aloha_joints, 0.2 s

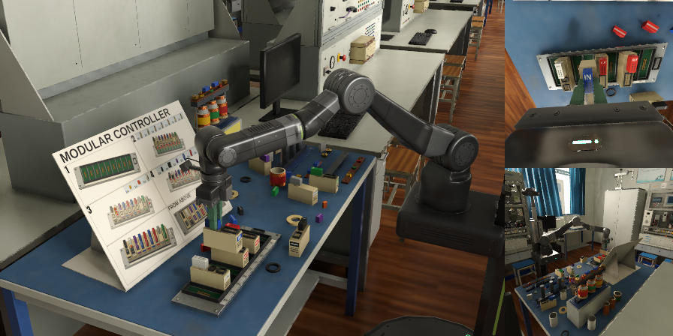R joints -51 66 33 0 81 50, 562 526 160, 0 0 -100, 3 -100 0, 15. Torso joints 488. Base. Camera -96 1613 886, 41 -81 -41, -89 -45 -1
[-0.898, 1.153, 0.570, 0.000, 1.413, 0.872, 0.14, 0.488, 0.000, 0.000, 0.000]

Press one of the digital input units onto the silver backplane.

[-0.898, 1.180, 0.600, 0.001, 1.359, 0.872, 0.00, 0.488, 0.000, 0.000, 0.000]
